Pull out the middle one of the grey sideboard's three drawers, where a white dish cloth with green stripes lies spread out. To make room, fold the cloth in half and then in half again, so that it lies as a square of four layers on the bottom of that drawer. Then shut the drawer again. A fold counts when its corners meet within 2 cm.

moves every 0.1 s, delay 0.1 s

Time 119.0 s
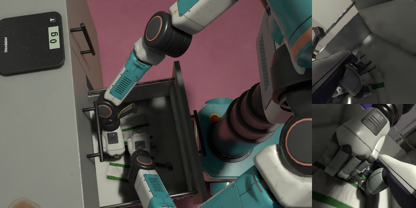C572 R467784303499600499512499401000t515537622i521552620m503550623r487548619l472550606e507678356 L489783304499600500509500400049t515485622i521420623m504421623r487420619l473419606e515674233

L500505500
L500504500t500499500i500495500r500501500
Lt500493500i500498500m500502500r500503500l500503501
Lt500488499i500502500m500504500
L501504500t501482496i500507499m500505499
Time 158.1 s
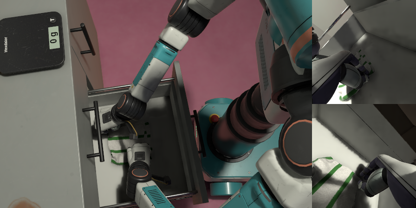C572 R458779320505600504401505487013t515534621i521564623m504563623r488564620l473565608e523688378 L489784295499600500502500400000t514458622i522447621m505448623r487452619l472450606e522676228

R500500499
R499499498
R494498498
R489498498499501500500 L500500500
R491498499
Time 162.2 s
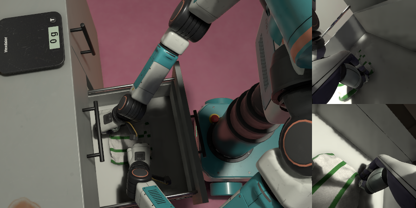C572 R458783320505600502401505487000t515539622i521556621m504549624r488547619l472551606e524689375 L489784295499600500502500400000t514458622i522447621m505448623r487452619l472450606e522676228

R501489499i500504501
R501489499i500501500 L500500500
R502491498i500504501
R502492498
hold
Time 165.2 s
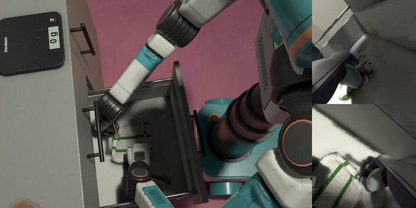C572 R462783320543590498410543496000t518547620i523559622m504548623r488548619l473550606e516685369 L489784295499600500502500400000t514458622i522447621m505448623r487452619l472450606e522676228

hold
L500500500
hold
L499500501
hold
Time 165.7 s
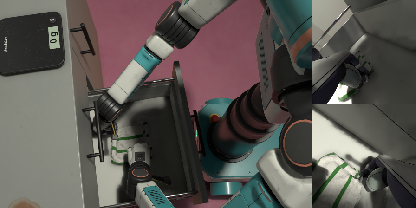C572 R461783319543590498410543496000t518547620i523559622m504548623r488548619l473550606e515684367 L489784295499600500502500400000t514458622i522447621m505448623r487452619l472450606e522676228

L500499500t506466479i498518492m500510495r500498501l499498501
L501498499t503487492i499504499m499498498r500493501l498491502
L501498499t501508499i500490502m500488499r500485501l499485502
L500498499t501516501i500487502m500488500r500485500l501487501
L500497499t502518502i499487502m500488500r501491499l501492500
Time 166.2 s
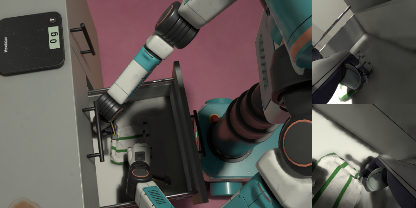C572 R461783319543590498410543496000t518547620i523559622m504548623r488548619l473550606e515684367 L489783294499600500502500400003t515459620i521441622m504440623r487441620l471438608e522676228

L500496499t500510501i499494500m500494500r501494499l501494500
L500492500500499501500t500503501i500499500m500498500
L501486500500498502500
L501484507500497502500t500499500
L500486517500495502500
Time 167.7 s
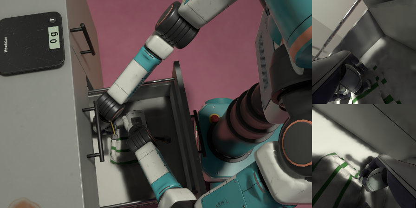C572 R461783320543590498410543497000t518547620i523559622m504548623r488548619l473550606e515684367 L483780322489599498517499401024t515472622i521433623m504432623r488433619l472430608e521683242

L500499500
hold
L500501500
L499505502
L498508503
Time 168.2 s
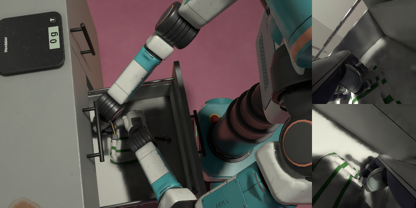C572 R461783320543590498410543496000t518547620i523559622m504548623r488548619l473550606e515684367 L483780322489599498517500401024t515472622i521433623m504432623r488433619l472430608e521683242

L498509502
R501500501 L499508501
L501505501
L502503500
L503501500
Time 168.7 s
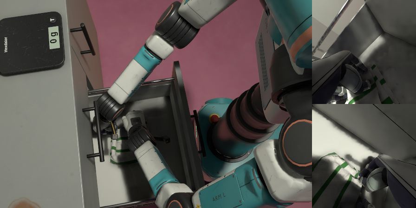C572 R461783320543590498410543496000t518547620i523559622m504548623r488548619l473550606e515684367 L482784323489599498517500401024t515472622i521433623m504432623r488433619l472430608e519683246

L504501500
L505501500
L506500500
L507500501
L506500501
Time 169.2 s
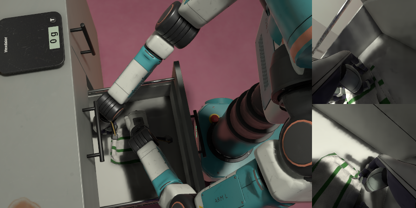C572 R461783320543590498410543496000t518547620i523559622m504548623r488548619l473550606e515684368 L485784324489599498517500401024t514472622i521433623m504432623r488433619l472430608e521684246

L504500500t502501501
hold
Lt503501501
Lt503501500
L500501500501500499500
L500501500502500495500t503501500
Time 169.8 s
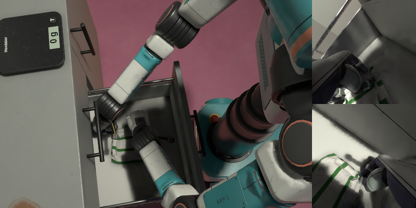C572 R461783320543590498410543496000t518547620i523559622m504548623r488548619l473550606e515684368 L486784324489599498517500401024t514472622i521433623m504432623r488433619l472430608e522684245

L500501500502500493500
L501502500502500495500
L504502501501500497500
L505501501
L506501501
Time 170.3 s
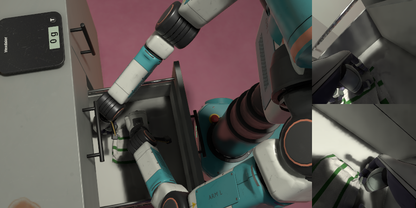C572 R461784320543590498410543496000t518547620i523559622m504548623r488548619l473550606e515684367 L486784324497600500517501401024t515472622i521433623m504432623r488433619l472430608e516681246

L506502501
R500500500 L505502501
hold
L503501500
Lt503502501
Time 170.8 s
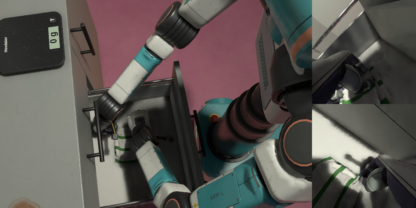C572 R461784320543590498410543496000t518547620i523559622m504548623r488548619l473550606e515684367 L488784325497600500517501401024t515472622i521433623m504432623r488433619l472430608e517682246

hold
R501498500
R501494500 Lt503502501
R503490502
R507490503
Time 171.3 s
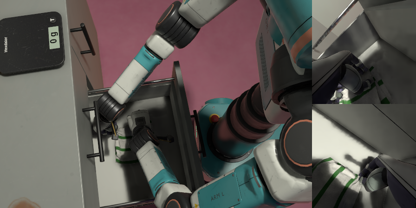C572 R461783319543590498410543496000t518547620i523559622m504548623r488548619l473550606e515685368 L488784325497600500517501401024t515472622i521433623m504432623r488433619l472430608e518682246

R510494504e505502516
R510500504e504502512
R508504503
R505507501
R502508500 L502502499
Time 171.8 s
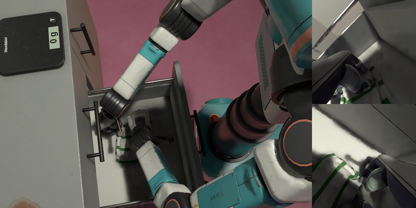C572 R466781321543590498410542497000t518547620i523559622m504548623r488548619l473550606e518686375 L488784325497600500516501401024t516472622i521433623m504432623r488433619l472430608e517682246

R501507500
R500505500
R500503500
Lt502501501
hold
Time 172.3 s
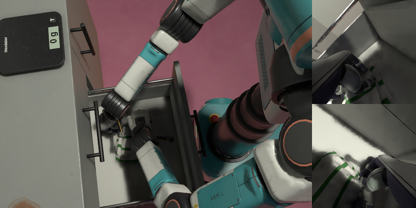C572 R466784321543590498410543496000t518547620i523559622m504548623r488548619l473550606e518686373 L488784325497600500517501401024t516472622i521433623m504432623r488433619l472430608e517682246

Lt501501501
L501501500500501501500
L501497500501504505500t501502500
L500494499501507509500
L496494499501510511500t500501500
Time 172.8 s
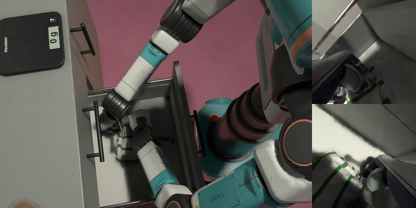C572 R466784321542591498409542497000t518547620i523559622m504548623r488548619l473550606e518686373 L489783325492600501512502401025t516473623i521433623m504432623r488433619l472430608e518682245

R500500501500500500500 L494497498501510511500t499499500
R500499501499500500500 L495501498501509510500
R501497500498501500500 L498504499500507508500
R502493500496502500500 L499504500
R504492501494503500500 L501504500
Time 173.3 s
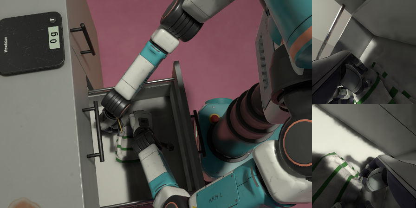C572 R466783321542590496409542496000t518547620i523559622m504548623r488548619l473550606e518686374 L486783324476597504496504400024t516472622i521433623m504432623r488433619l472430608e516681244

R508495502493503500500
R510499503493503499500
R508504502495502499500
R504507500498501500500 Lt499500500
R502507499 Lt499500499
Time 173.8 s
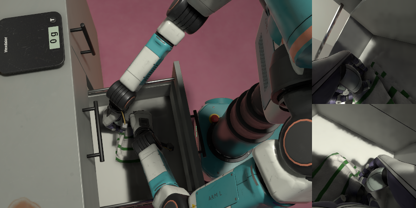C572 R470782322543589484410542496000t518547620i523559622m504548623r488548619l473550606e523688381 L486784324476597504496503400024t515472622i521433623m504432623r488433619l472430608e516681245

R500505500
hold
R500501500
Lt501500500
hold
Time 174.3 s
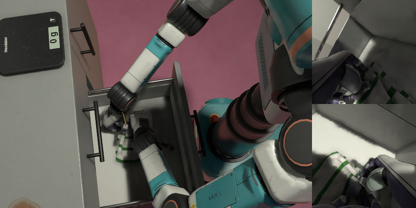C572 R470784321542589484409542496000t518547620i523559622m504548623r488548619l473550606e523688379 L486784324476597504496503400024t514472621i521433623m504432623r488433619l472430608e516681245

hold
L501500500
R500502500 Lt501500501
R499502500
R497502500 L500500501
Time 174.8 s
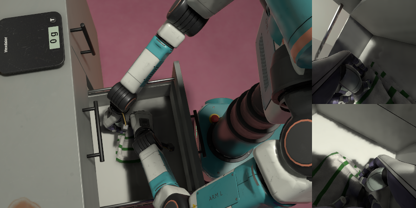C572 R469784321542589484409542496000t518547620i523559622m504548623r488548619l473550606e523688379 L486784324476597504496503400024t515472622i521433623m504432623r488433619l472430608e516681245

R495502500
R495502500 L501501500
R495502500
R496502499
hold
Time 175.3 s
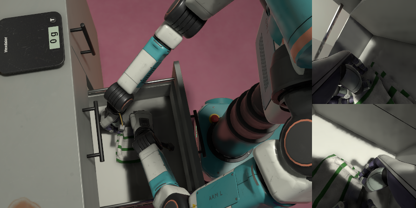C572 R467784321542589484409542496000t518547620i523559622m504548623r488548619l473550606e521688377 L486784324476597504496503400024t515472622i521433623m504432623r488433619l472430608e516681245

R499502500
hold
hold
L501494500502500500500
L501489499503500500500
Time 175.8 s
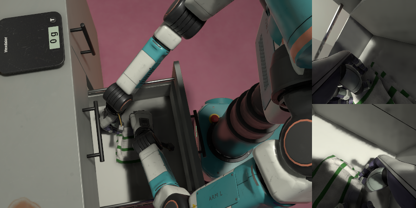C572 R466784321542589484409542496000t518547620i523559622m504548623r488548619l473550606e521687377 L486784324476597504496504400024t515472622i521433623m504432623r488433619l472430608e516681245

L499490494504500500500
L498495489503500500500
L498502490502500500500t499500500
L500507494
L499506498
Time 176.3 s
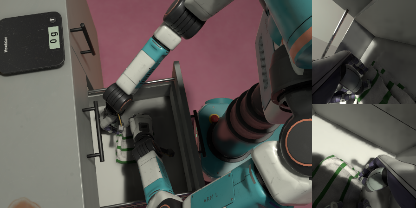C572 R466784321542589484409542496000t518547620i523559622m504548623r488548619l473550606e520687377 L486782321476597510496509400024t515472622i521433623m504432623r488433619l472430608e511676241

L500504499
R501502501
hold
L500500500
hold
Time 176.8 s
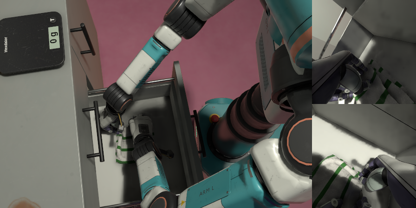C572 R466784321542589484409542496000t518547620i524559622m504548623r488548619l473550606e521687377 L486783320476597510496509400024t515472622i521433623m504432623r488433619l472430608e508675244

hold
L501501500
L502501501
L503501501
L504501501t501500500
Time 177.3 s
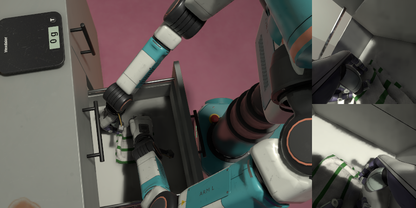C572 R466784321542589484409542496000t518547620i524559622m504548623r488548619l473550606e521687377 L486784320476597510496509400024t514472622i521433623m504432623r488433619l472430608e508675244

L505500501
R501502501 L505500501
L505500501t502501500
L505500502
Lt502501500
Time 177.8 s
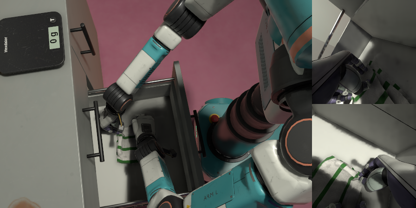C572 R466784321542589484409542496000t518547620i524559622m504548623r488548619l473550606e521687377 L488784321476597510496509400024t514472622i521433623m504432623r488433619l472430608e512677242

Lt503500500
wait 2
R501499501
R501497501 L501501501
R499496500
R497496499 L501501500
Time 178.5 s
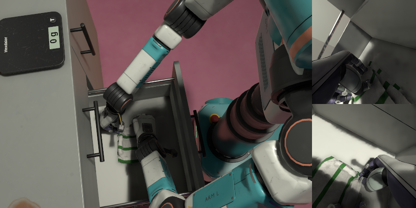C572 R467784321542589484409542496000t518547620i524559622m504548623r488548619l473550606e521687377 L489784321476597510496509400024t515472622i521433623m504432623r488433619l472430608e513678242

R495496499
R495497499
R496499500
R497501501
R498501501
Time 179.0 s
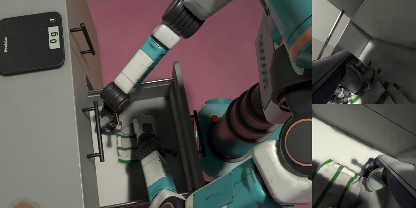C572 R464782321542589484409542496000t518547620i524559622m504548623r488548619l473550606e520687377 L489784321476597509496509400024t515472622i521433623m504432623r488433619l472430608e513678242

hold
hold
Rt503533477r500501500 Lt503501501
R499499500t501522485i497486495m501495496r499506501l499505501
Rt498499497i498499499m500509499r499512502l498514502
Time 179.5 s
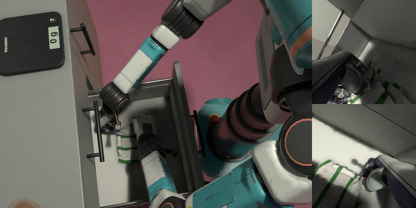C572 R464783321542589484409542496000t518547620i524559622m504548623r488548619l473550606e519687376 L489784321476597509496509400024t515472622i521433623m504432623r488433619l472430608e513678242

R499498500t497480502i499508501m500521501r500518501l500520501 L501501500
R498498501t496475503i498509500m499518500r501516499
R497498503t497479503i499510501m500515500
R497495504t499492501i499504500m500505500r500505499l501503500 L501501500
R497492503m500502500l500502500
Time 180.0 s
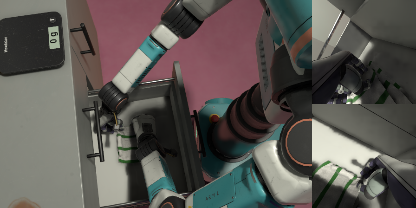C572 R463782321542589484409542496027t515526622i521569623m504568623r488569619l472571608e519686377 L488784321476597509496509400024t516471622i521433623m504432623r488433619l472430608e513678242

R498488502t500501500 Lt501502500
R500485502
R501484503e500497514
R502484501e499497513
R501489501
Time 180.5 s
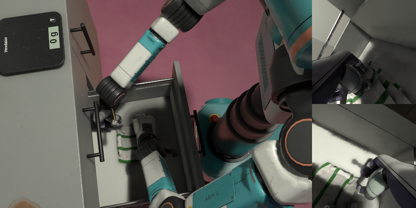C572 R462775323542589484409542496030t515525622i521570623m504570623r487571619l472572608e519686382 L489784321476597509496509400024t515472622i521433623m504432623r488433619l472430608e513678242

hold
Lt501501501
hold
hold
R500499500 L501499500
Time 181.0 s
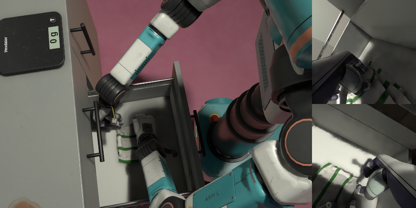C572 R463773323542589484409542496030t515525622i521570623m504570623r487571619l472572608e519685384 L489784321476597509496509400024t515472622i521433623m504432623r488433619l472430608e513678242

R500498500 L501497500
R501496500 L501493500
R501494500 L500489500t500501501
R502491500 L500485500t499500500
R502490500 L500482500
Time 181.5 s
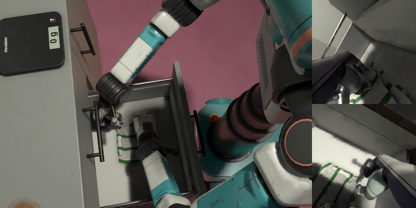C572 R463771323542589484409542496030t515525622i521570623m504570623r487571619l472572608e519685385 L489780321476597510496509400025t516473623i521433623m504432623r488433619l472430608e516679239

R501492499 L499485499t499499499
hold
R500499500
hold
Rt500499500i500501500m500501500r500501500l500501500 L501499500
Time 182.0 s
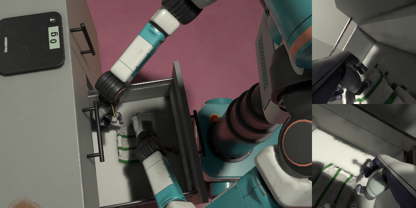C572 R463768323542589484409542496030t515525622i521570623m504570623r487571619l472572608e519685387 L489776321476597510496509400024t515472622i521433623m504432623r488433619l472430608e520679235

R503492505500495501500t500495500i500505500m500505500r500505500l500505499 L504487493500496499500t500504500i500496500m500497500r500496500l500497500
R506480510500488503500 L507469481500491496500t500507500i500493500m500493500r500493500l500493499
R510472511499485505500 L507460474500487495500t500507500i500493500m500493500r500493500
R513471510499484505500 L504458474500485495500
R517472509499484505500 L504461475499485495500l500498500
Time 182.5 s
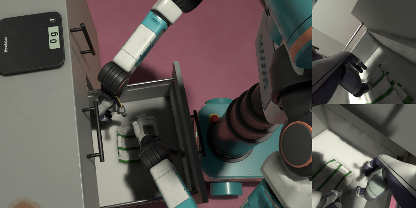C572 R466759327539591491409537480039t515520622i521575623m504575623r487575619l472577607e521683395 L491762313480598506511509401038t515479622i521426623m504426623r488426619l472424607e532679224

R519472508500484505500 L503463475498484495500
R522473508500485505500 L504468474498484494500
R524474508500485506500e506486528 L505472472498484494500
R526476508500484506500e507485528 L505475471498483494500
R527476509500485505500 L506476471498483494500
